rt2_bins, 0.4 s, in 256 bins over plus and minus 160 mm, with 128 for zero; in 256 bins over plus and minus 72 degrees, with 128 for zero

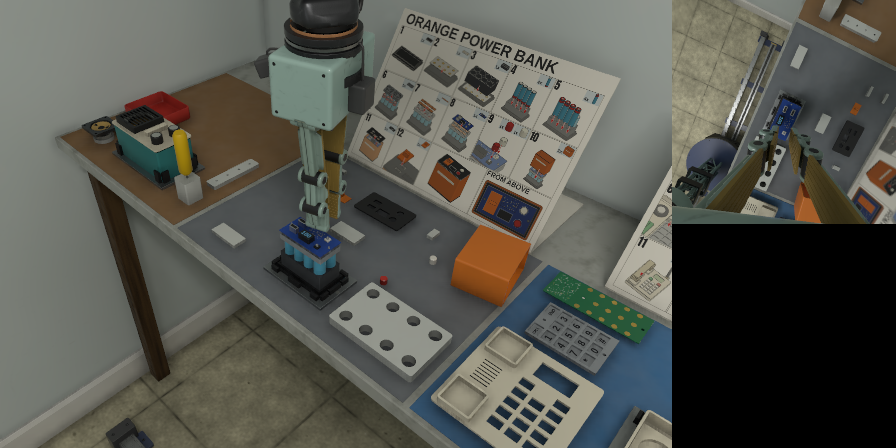R 709 -344 142, 0 0 -100, 29 -96 0, 22. Camera 261 115 643, 52 -57 -64, -73 -69 1

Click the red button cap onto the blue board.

0 99 100 107 128 128 184 223
